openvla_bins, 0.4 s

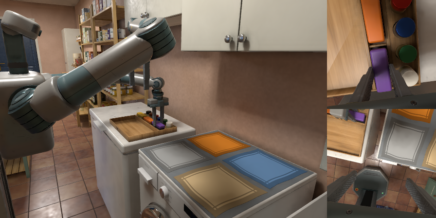R -116 -113 994, 0 96 27, 57 22 -79, 128. L -34 94 1347, 0 96 27, 86 -13 49, 39. Base. Camera 505, 0 -96 -27

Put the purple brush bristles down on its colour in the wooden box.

128 128 128 128 128 128 255 127 129 128 129 128 128 73 128 128 128
